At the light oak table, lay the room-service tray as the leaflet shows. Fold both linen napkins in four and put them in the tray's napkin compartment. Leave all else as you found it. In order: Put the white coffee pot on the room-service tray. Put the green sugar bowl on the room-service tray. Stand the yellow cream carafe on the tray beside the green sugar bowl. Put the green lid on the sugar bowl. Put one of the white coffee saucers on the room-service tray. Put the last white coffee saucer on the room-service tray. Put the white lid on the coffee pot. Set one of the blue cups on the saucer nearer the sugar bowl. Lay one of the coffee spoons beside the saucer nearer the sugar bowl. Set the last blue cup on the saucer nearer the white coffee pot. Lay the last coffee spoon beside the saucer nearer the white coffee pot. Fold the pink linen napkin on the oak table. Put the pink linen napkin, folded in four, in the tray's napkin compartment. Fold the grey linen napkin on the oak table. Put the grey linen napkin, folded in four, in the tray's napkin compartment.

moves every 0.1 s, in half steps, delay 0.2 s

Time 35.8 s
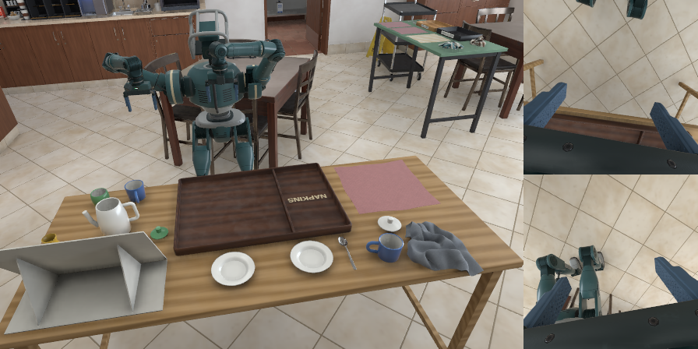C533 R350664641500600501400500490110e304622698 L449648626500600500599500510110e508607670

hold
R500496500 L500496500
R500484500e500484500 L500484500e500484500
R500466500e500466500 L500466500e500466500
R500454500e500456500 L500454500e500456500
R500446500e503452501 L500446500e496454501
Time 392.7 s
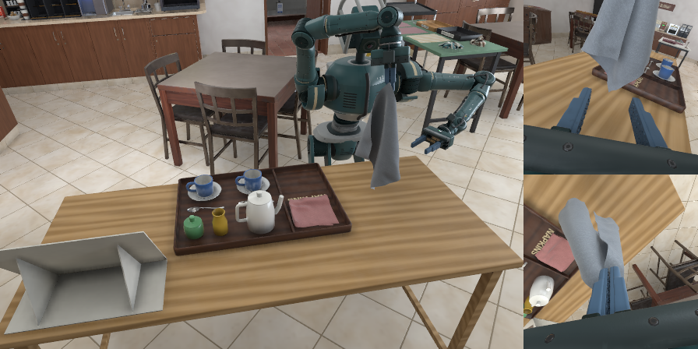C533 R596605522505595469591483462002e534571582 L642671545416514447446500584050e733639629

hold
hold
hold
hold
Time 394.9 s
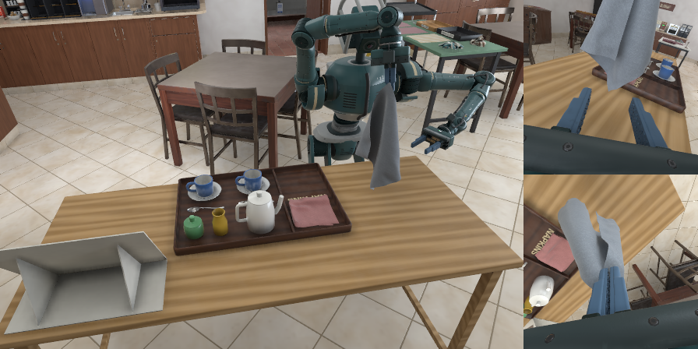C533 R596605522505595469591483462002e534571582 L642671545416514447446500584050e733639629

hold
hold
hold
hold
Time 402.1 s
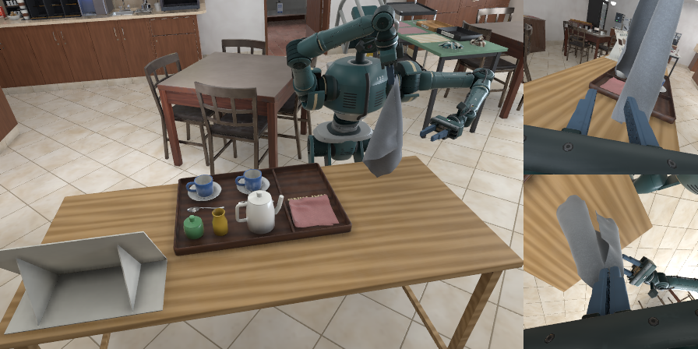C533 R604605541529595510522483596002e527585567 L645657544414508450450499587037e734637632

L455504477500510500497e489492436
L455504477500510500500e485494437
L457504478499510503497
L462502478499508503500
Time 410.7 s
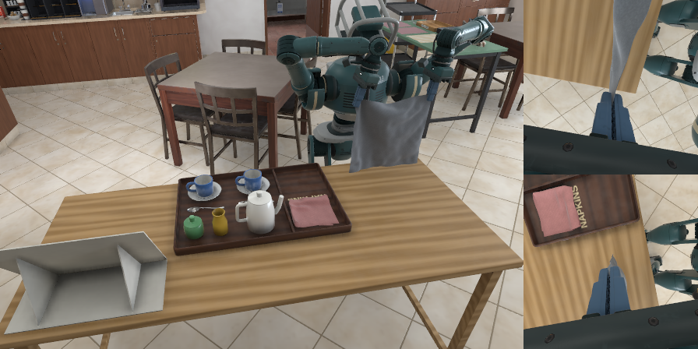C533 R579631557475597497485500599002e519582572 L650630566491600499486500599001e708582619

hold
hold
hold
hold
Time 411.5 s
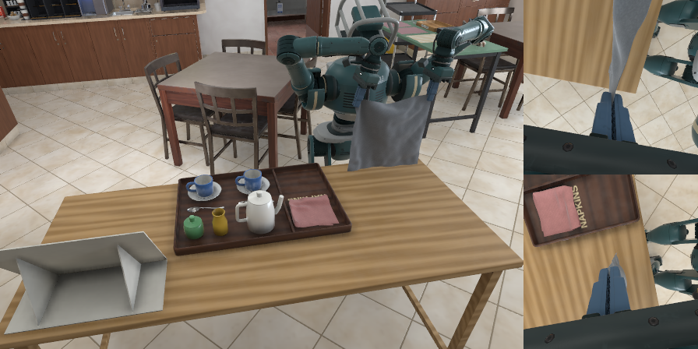C533 R579631557475597497485500599002e519582572 L650630566491600499486500599001e708582619

hold
hold
hold
hold
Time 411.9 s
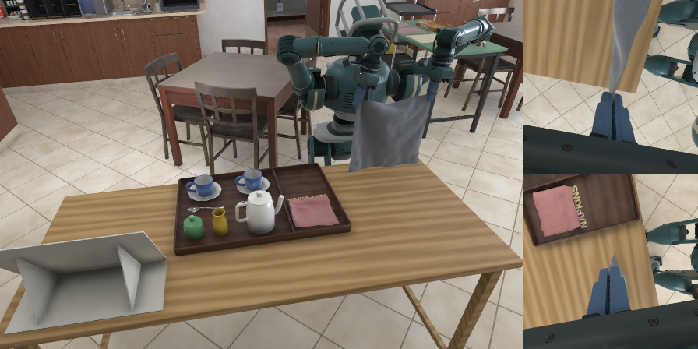C533 R579631557475597497485500599002e519582572 L650630566491600499486500599001e708582619

hold
hold
R499508498499500503500 L502508499
R498518494 L505518496e511514489
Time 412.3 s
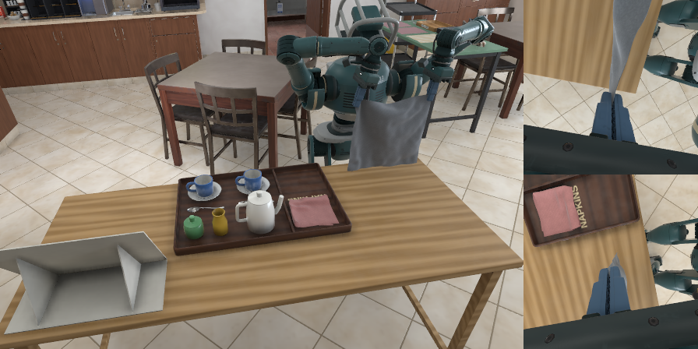C533 R579631557475597497485500599002e519582572 L650630566491600499486500599001e708582619

R496526491 L505526492e518524480
R497530486 L506530487e521528475
R497528482 L504530483500498500500e517528472
R500526477 L505526479e512528470
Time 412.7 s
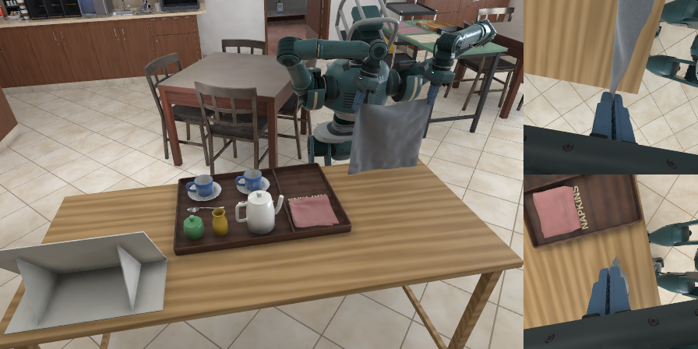C533 R579635555474596496486500599002e519583571 L651634565491600499486500599001e710584617

R502524471502500499500 L503522473502500499500e507524467
R504520466503500501500 L503520469
R504518464504500500500 L502520465503500501500
R503518463504500500500 L503518463505500502500
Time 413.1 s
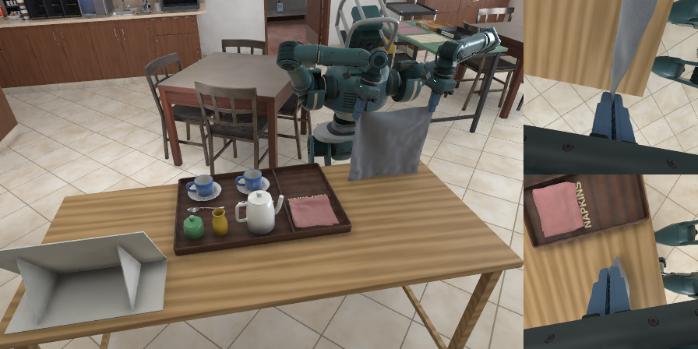C533 R579641550474596497486499599002e519586568 L652640560491600500485499599001e712590610

R503518463 L503518463
R504518464503500501500 L503520463504500499500
R504520466 L502520465
R502522467502500499500 L503522469503500501500
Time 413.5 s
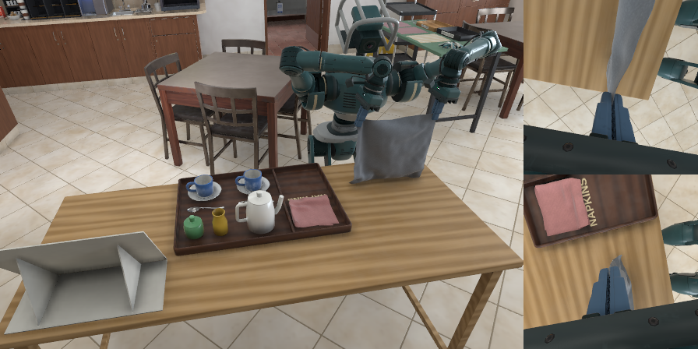C533 R579645542473596500486496599002e522589564 L652644552490600503485496599001e711592604

R503524469502500499500 L504524471
R504526471502500499500 L504526471
R502526471502500499500 L501526470502500499500
R502526471503500501500 L501526470
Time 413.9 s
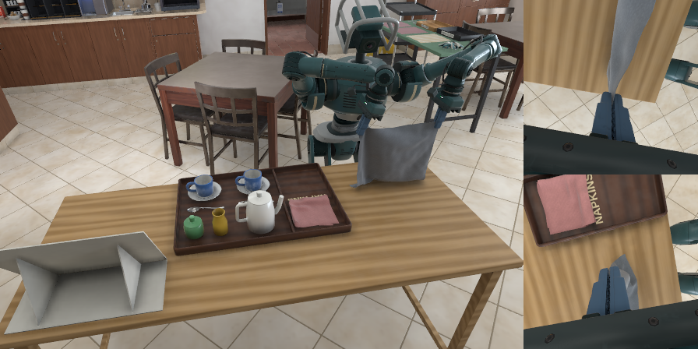C533 R580650535473596502486494599002e524593561 L653649545490599505485494599001e708594599

R502526471e515512488 L502528471503502501500e488506479
R504528471502500499500e514510491 L503528473
R503528473e513514489 L503528473
R502528471 L502526471500500500500
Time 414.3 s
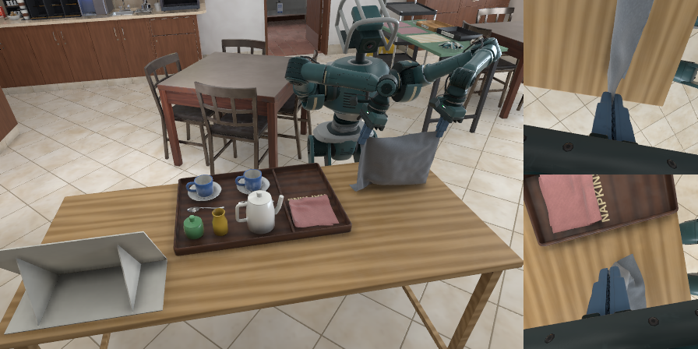C533 R581656529472596503486493599002e527596558 L654655538490599507486492599001e706596593

R502528471 L502526471
R504528471 L502528471
R504526471 L502528471
R502526471 L502528471
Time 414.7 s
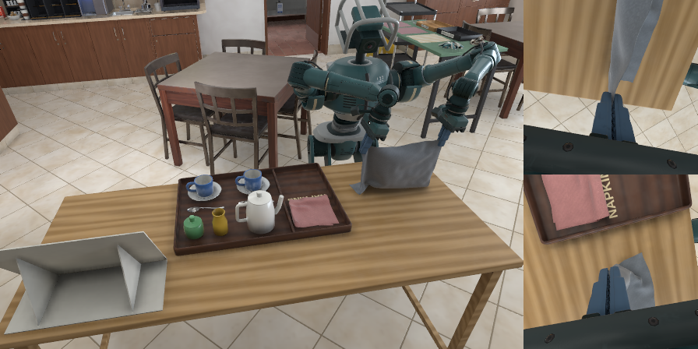C533 R581662522473596504486492599002e529600555 L654661532490599507486492599001e704598589

R502528471 L502526471497500499500
R504528471497500499500 L502528471
R503526469496500500500 L503528469496500500500
R501528470494500500500 L503528469496500500500
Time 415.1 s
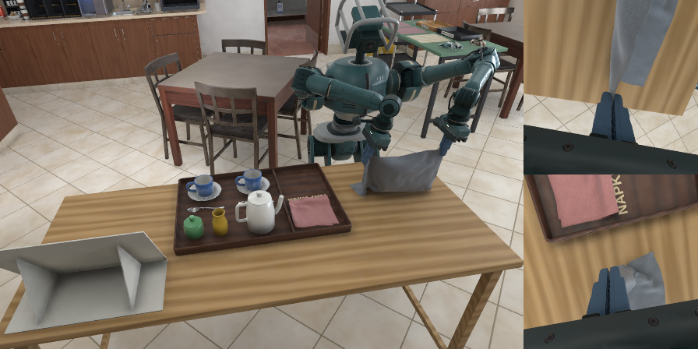C533 R582668516473596504486492599002e532604552 L654667526490599506486493599001e702601584

R501528470493500498500 L502526471494500500500
R504526471495500498500 L502526471493500498500
R503524473496500500500 L503526473493500498500
R502522476494500500500 L502522476
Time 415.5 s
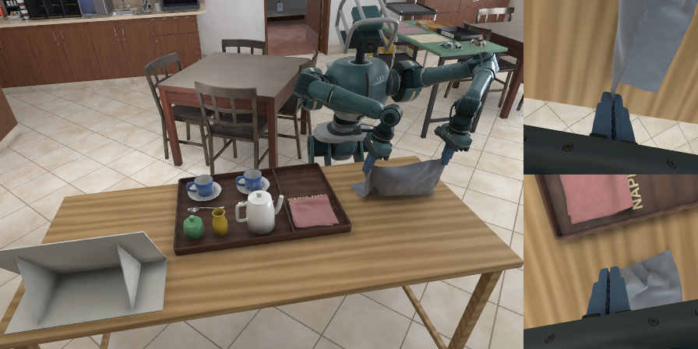C533 R582674509474596500486496599002e534608550 L655673519490600503486496599001e700605581

R501518480 L501518480496500500500
R501512487496500500500 L501512485
R502508493
hold
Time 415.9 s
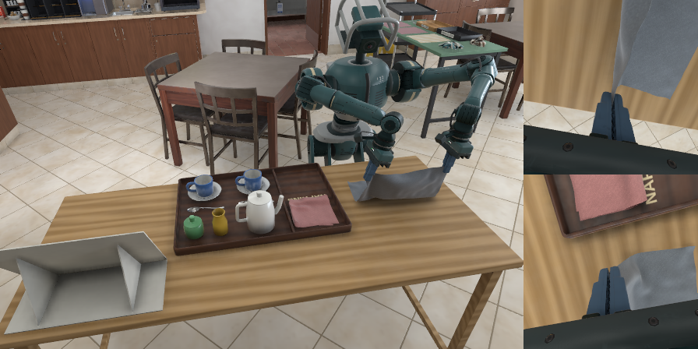C533 R582678505474596497486500599002e536611549 L655677514491600499485500599001e698608578

R500500500 L500500500
hold
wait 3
R499500509497500499500 L501500508496500500500e505488509
R498500518493500498500 L500500517491502499500
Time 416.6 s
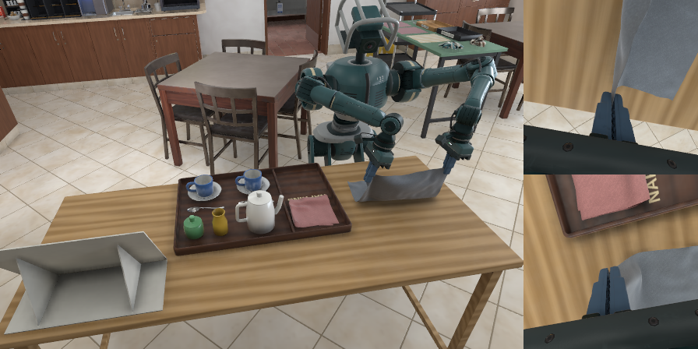C533 R583679504474596496486501599002e536611549 L655678514491600499485500599001e698608577

R496500529489502498500 L498500524489504498500
R496500536486502497500 L500502528487504499500
R495502538486502497500 L501502532485502499500e534496532
R496502540483504496500e474476516 L502502533482502498500e538506533
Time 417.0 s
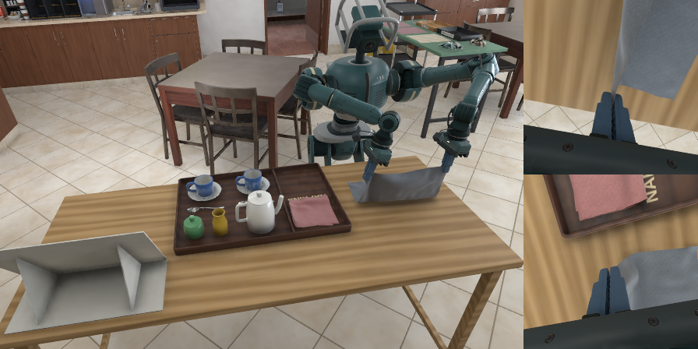C533 R582679508475596491486505599002e533609550 L655678517492599493487505599001e701605581

R496506540483504496500e476478516 L499506532482504498500
R496510540483502494500e478482515 L499510532482504498500
R497514537483500494500 L499514532482502498500e530508529
R497516537483500494500 L498516533482502498500e533520526
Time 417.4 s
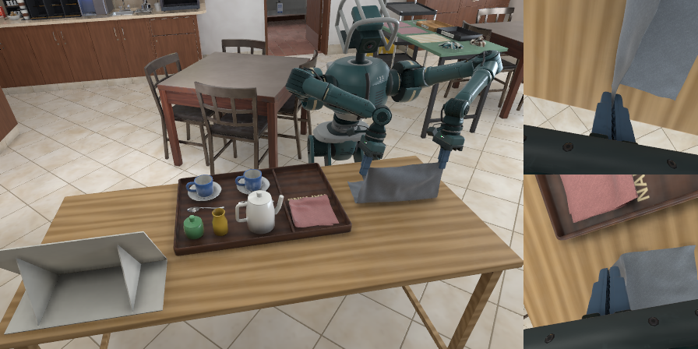C533 R581680516477595480489518598002e527604553 L656679524493598481489518598001e708605588

R498518535483502494500 L499520532482502498500e528520524
R498520535483502494500 L499520530482502498500e527524522
R498524533483500494500 L497522527482502498500e525530516
R497526531483500494500 L499526526482502498500e523528515
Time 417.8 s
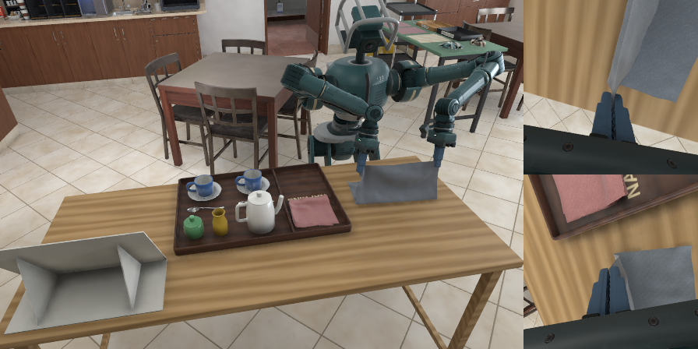C533 R581683524482593467491532594002e523602556 L655682531494594468491532594001e714608594

R498530529483500494500 L498530524482502498500
R497532527483500496500 L498532524482502498500e519534510
R498534524483500496500 L500534522482502498500e521544509
R498534524484502497500 L500534522483502500500e516544509
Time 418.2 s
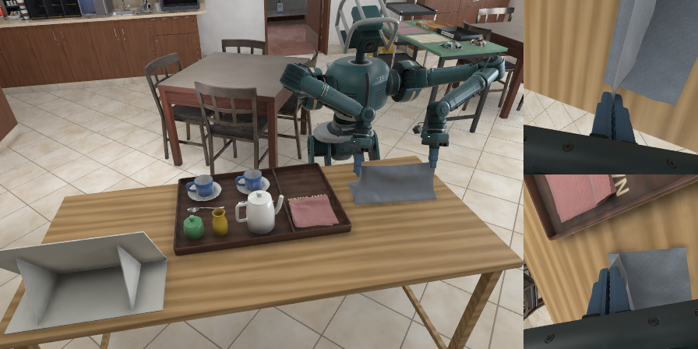C533 R580689531486588455492544589002e523602555 L655688536495589455493544589001e719614597

R498534524484502497500 L499534520485502499500e513538506
R500536522486500497500 L498534518485500499500e509544501
R500534517486498497500 L499534515485500499500e507550502
R499530513486500497500 L499530513487500499500e507544502
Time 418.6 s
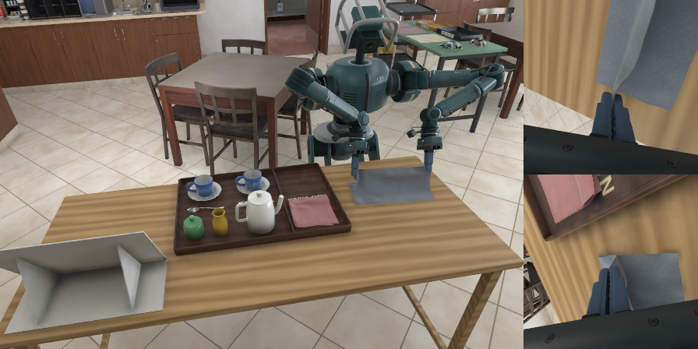C533 R580696537488582445494555583002e528605552 L655695541495583444495555583001e723623598

R498524511490500497500 L500524511491500499500
R499518509493500498500 L500516506493500498500
R500510504 L500510504
L499504503
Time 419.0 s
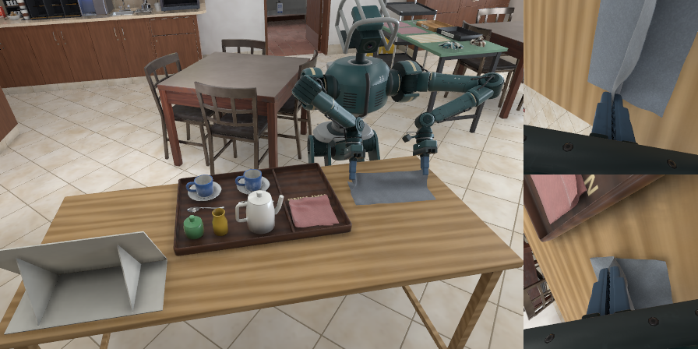C533 R580702540491577437495563578002e533611549 L654702544495577437495563578001e724632599

hold
hold
hold
hold
R499500498
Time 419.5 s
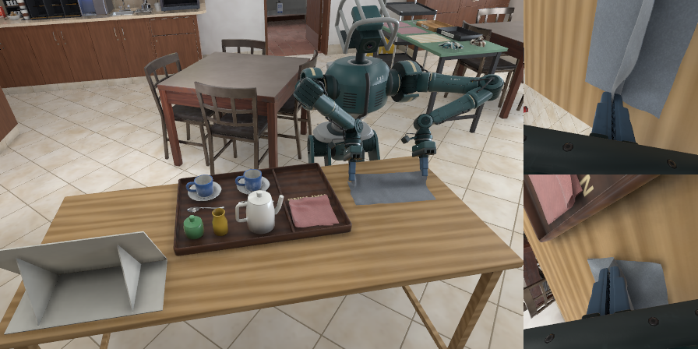C533 R580704540491576436495564577002e535613548 L654703545496576436495564577001e724633598

hold
R497500499
hold
R500500500
hold
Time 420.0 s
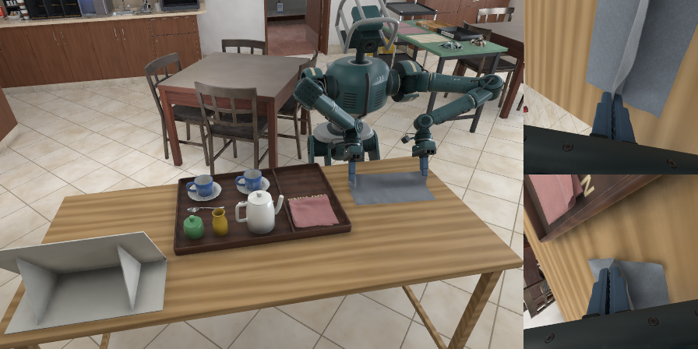C533 R579704540491576436495564577002e534613548 L654703545496576436495564577001e724633598

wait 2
R500490496501500502500 L500490496
R501480491503500501500 L500480489503500501500
R503470486504500500500 L502470482505500502500
R504464481506500500500 L502464478507500502500
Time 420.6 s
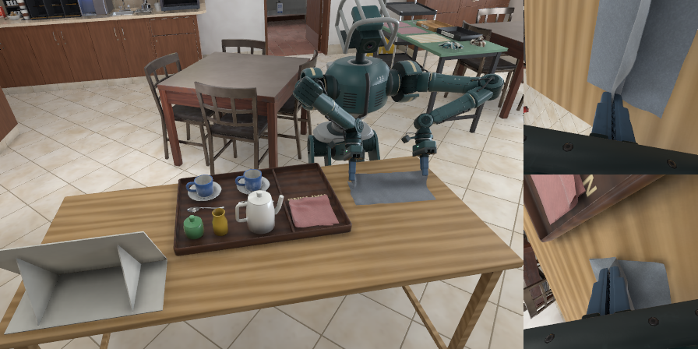C533 R580702539490576436495564577002e534612549 L654701544496577436495564577001e724633599

R503460475509500501500 L503460473509500501500
R502460471509500501500 L502460471509500501500
R503462469511500500500 L503462469511500500500
R504462466511500500500 L504464466511500500500e486464490
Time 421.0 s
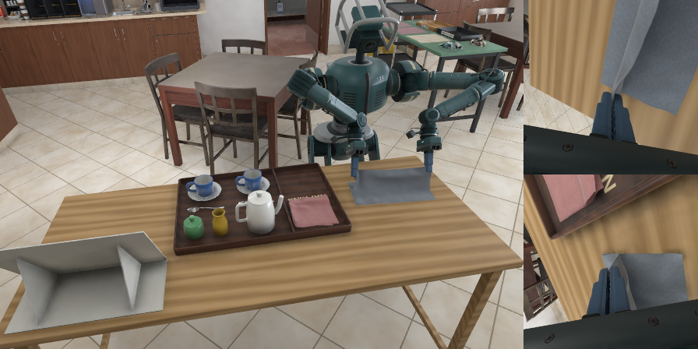C533 R580695535490580441495559580002e529606552 L655693539495580440494559580001e724627599

R503464463511500500500 L503466463511500500500
R502470461513500501500e485484512 L502470461511500500500
R503476458513500501500e490490508 L503474458513500499500
R505480457511498500500e495498504 L505480456513500501500
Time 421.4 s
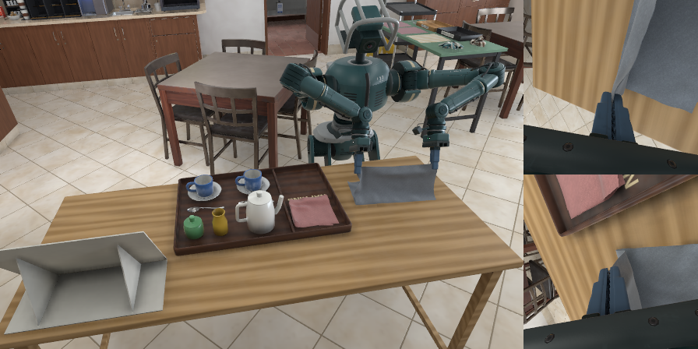C533 R581687527489585448495552585002e523601556 L656686532494585447494552585001e721620598

R504484454511498500500 L504484454511500502500
R503488452513500501500 L503488452511500500500
R503494452513500501500 L503494452513500499500
R506500453513500499500 L503500452513500501500
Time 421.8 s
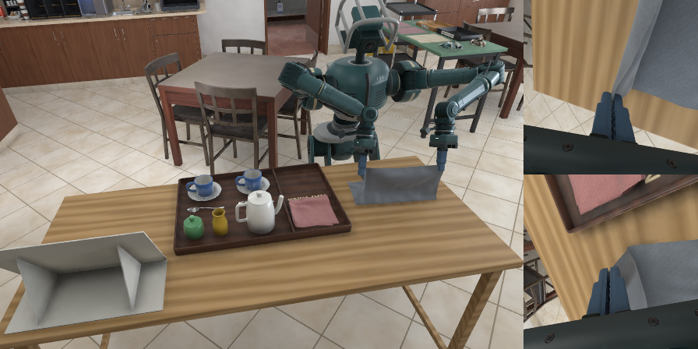C533 R581683518489589456494544590002e521601557 L656682522494589456494544590001e717617593

R505504456511500500500 L505504456511500502500
R502506461511500502500 L504506460511500500500
R503506469509500501500 L503506469508500499500
R502506478506500500500 L502506478506500500500
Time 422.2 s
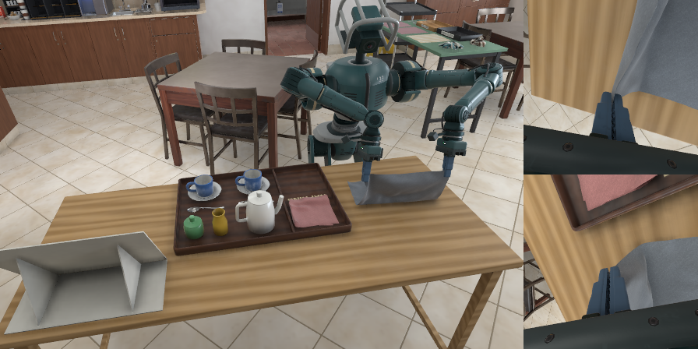C533 R582683508488593465494535593002e523604554 L657681512493593464494535593001e712617586

hold
R499500498 L499502498
hold
L500500500
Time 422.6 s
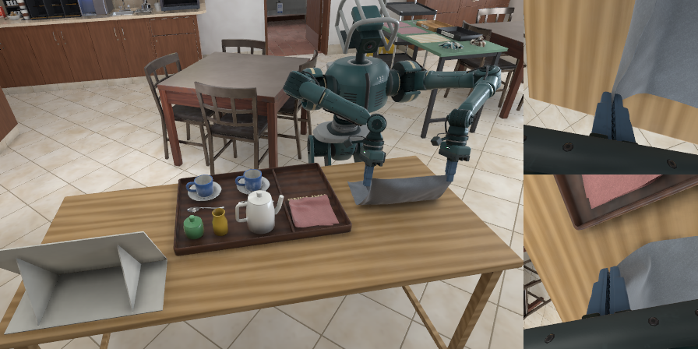C533 R583684504488594469494531595002e525607552 L657683508493595468494531595001e709618582

hold
hold
R500500500
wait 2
R499498509498500501500 L501498508498500501500
R498498518494500500500 L498496518494500500500
R497496527491500499500 L497496527491500499500
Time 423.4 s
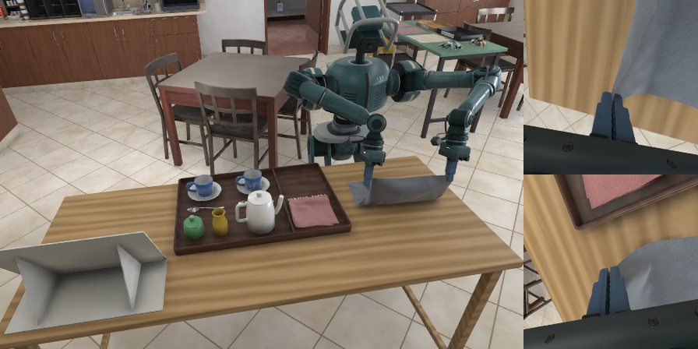C533 R583684504488594468494531595002e525607552 L657683508493595468494531595001e709618582

R497498531489500498500 L498498533489500498500e518486525
R498498535489500498500 L499500537489500498500e519486527
R497500537489500500500e494480513 L498500539489500500500e521496526
R495504538489500500500 L495504538489500500500
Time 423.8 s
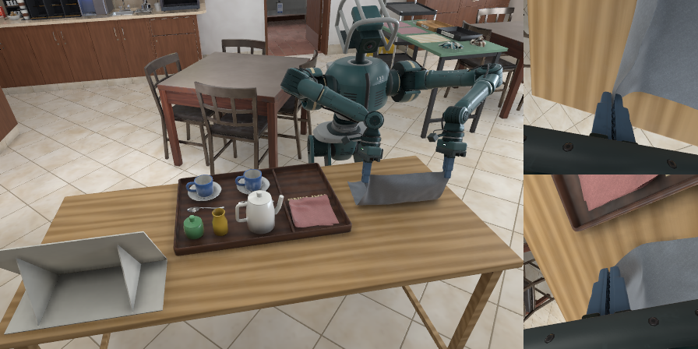C533 R582683509488592462494537593002e523604554 L657682513494592462494538592001e712616586

R496510540489500500500 L497510537489500500500
R497516537491502499500 L497514537491500499500
R496518536491500499500 L497518537491500499500
R498520535491500499500 L496520536491500499500
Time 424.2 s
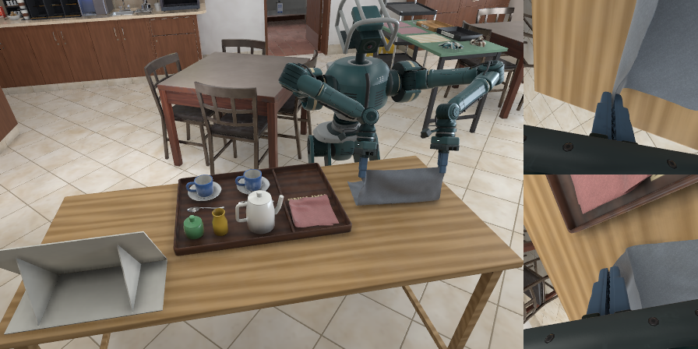C533 R581684517489588455494545589002e522601556 L656683521494589454494546589001e717616592

R498520533491500499500 L498520533491500499500
R497524531492500501500 L498524533491500499500
R497526531492500501500 L499528530491500499500
R499528530491500499500 L498528529491500499500
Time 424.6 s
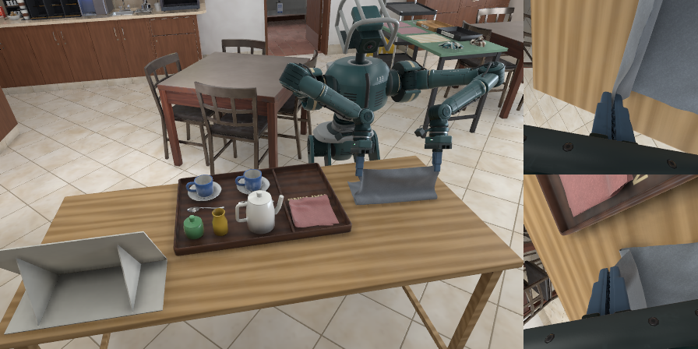C533 R581688525490585448495551586002e523601556 L656687529495585448495552585001e720619596

R498530529491500499500e523514487 L498530529492500501500
R497532527491500499500e527514486 L498530529492500501500
R497530527491502499500 L499530526491500499500
R497530525491502499500 L498530524493500498500
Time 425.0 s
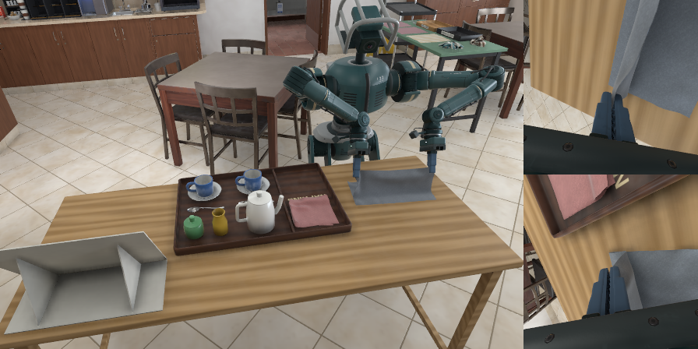C533 R580694532490581443495557582002e526604553 L655693536495582442495557582001e722624598

R497532525492500501500 L497530525493500498500
R498530522494500500500 L496530523493500498500
R499528520494500500500 L499526520494500500500e507538508
R499522513 L499522515494500500500
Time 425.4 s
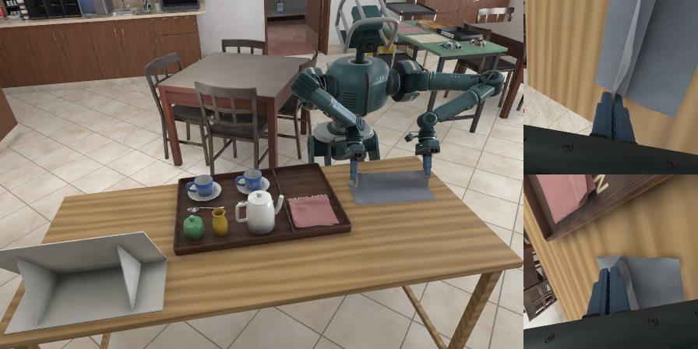C533 R580701537490577438495562578002e532609550 L655700541496578438495562578001e723630598

R499516509497500499500 L499516509
R500508504497500499500 L500508504
hold
hold
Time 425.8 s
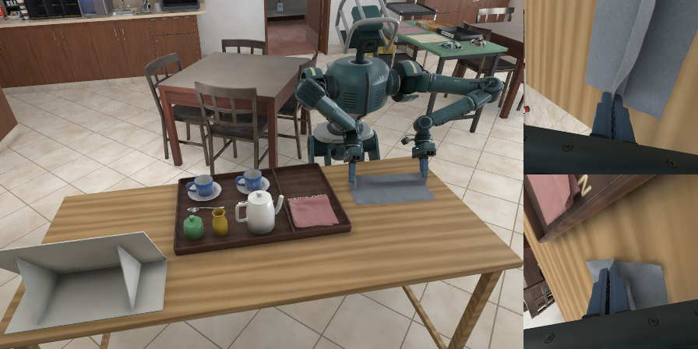C533 R580706540490575435495565576002e536614548 L654704544496575434495565575001e724636599

hold
hold
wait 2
R500502504 L498502507
R498504511 L499504513
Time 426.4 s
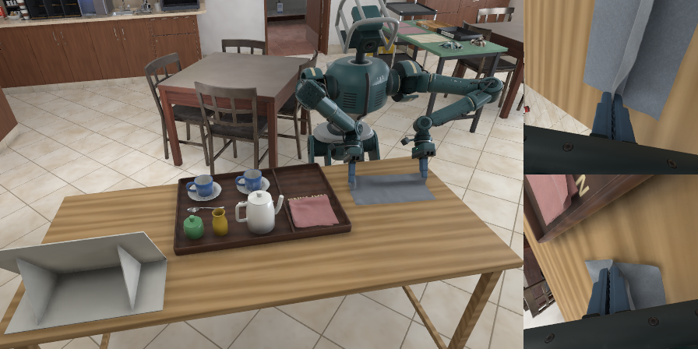C533 R580706541491575435495565576002e537614548 L655705545496575434495565576001e724636599

R496510519501498502500 L499508520
R498514522 L498514524
R498518522 L498518524e503522507
R499520520503500501500 L497520520502500499500e505528509
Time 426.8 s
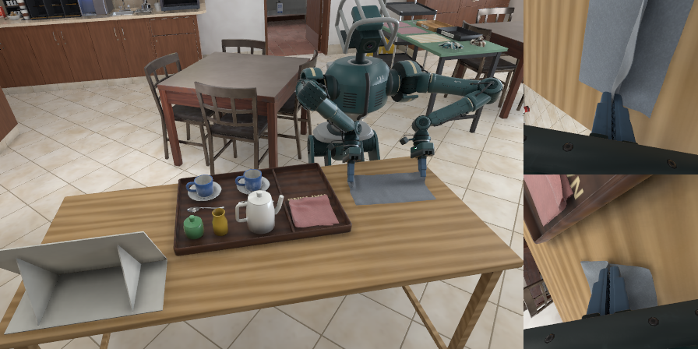C533 R579707543491575435494565576002e538616547 L654706548496575434495565575001e725637600

R499516513 L499516515
R499512509502500499507 L501512508500500500510
R501504502 L500504500501500502507
R500498496500500500512 L500498496501500502514
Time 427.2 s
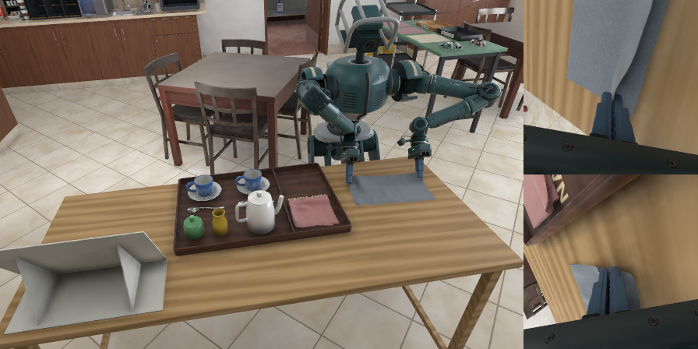C533 R579711547490576436494564576002e541619546 L654710552496576435495565576001e725642601

R501494491 L500494494500500500500
R502494493 L500494494
R500496496
R499498498
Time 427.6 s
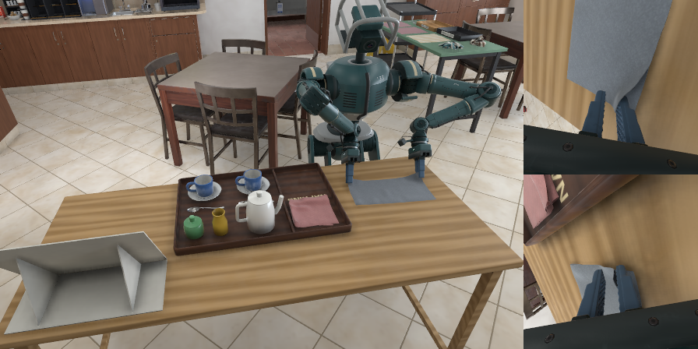C533 R579711546490576436494564577016e540619546 L654709551495576435495565576015e725642601

R496496506507500502500 L502496506508502505500
R492492514515500501500 L506492515516506509500
R488490519524500502500e462470512 L510490522522510513500
R483490523529500502500e457466516 L512490525525510516500
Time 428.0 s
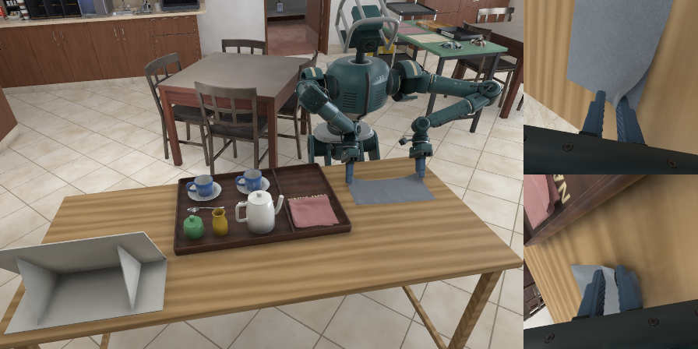C533 R578710547490578439494561579016e539618546 L654708551493579438494561579015e726641602

R481488524529500502500 L514488525527506515500
R483484522529500502500 L513484523528504513500
R487484516526498501500 L510484515526502507500
R495484508520498501500 L505484509520502503500
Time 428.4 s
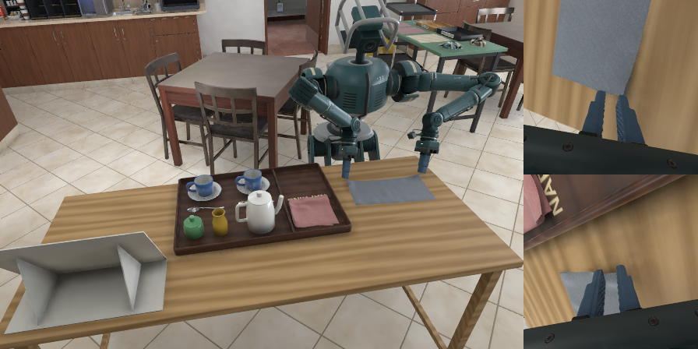C533 R575707552488589456493544590016e530612549 L657706557481587455493545589015e731636614

R497490503511500500500 L501490504
R500496500 L501496502504500500500
hold
hold
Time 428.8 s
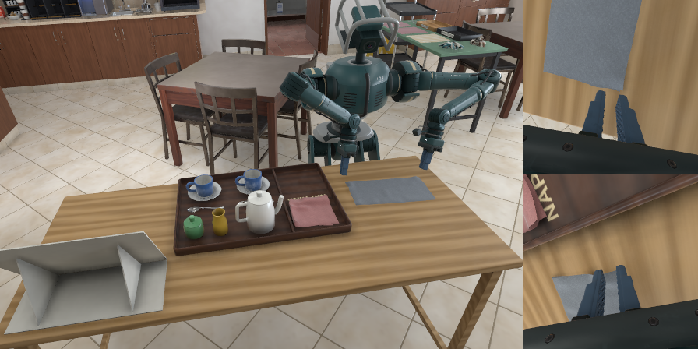C533 R573705553489594467493532594016e523608552 L658703559478591466494533594015e731633616

R502498499502496499500 L500498494503494497500
R504494500502490499503 L497496486509488495503
R509490501504484499500 L493492481512482493500e479476446
R511488502506478498500 L493490477514478491500
